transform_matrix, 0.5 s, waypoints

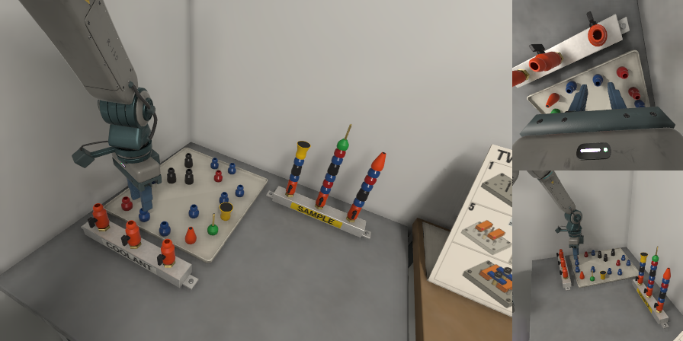R 508 159 887, -1 -1 -100, 46 89 -1, 37. Base. Camera 133 -151 1335, 79 14 -60, 27 -95 14
matrix: -0.888 0.460 -0.006 0.508 0.460 0.888 -0.006 0.159 0.002 -0.008 -1.000 0.887; gripper: 0.037
base: 0.000 0.000 0.000

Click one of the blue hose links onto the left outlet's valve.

matrix: -0.888 0.461 0.006 0.509 0.461 0.888 -0.008 0.159 -0.009 -0.004 -1.000 0.840
